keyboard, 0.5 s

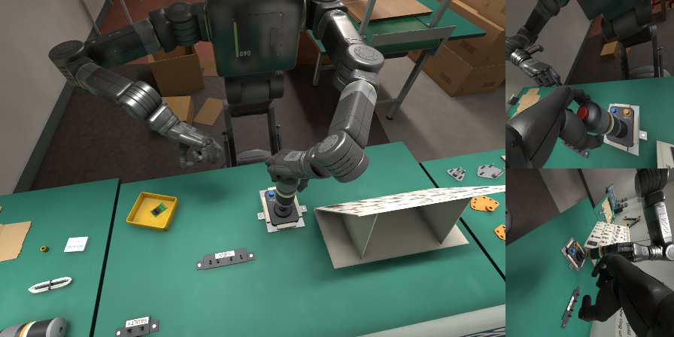R -150 533 399, 9 88 -46, 99 -1 17, 25, tips 16 20 106, 16 75 107, 7 44 74, -10 40 66, -21 39 59. L 79 529 352, 0 100 1, 74 1 -67, 62, tips 15 -7 124, 24 -85 125, 6 -84 125, -10 -42 57, -22 -41 52. Base. Camera 734, -2 81 59, 100 2 0

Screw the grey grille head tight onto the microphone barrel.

L> d1 r1 w2 k1 q15 thumb 0 -2 0 index 0 2 0 middle 0 1 0 ring 0 0 5 little 0 1 5
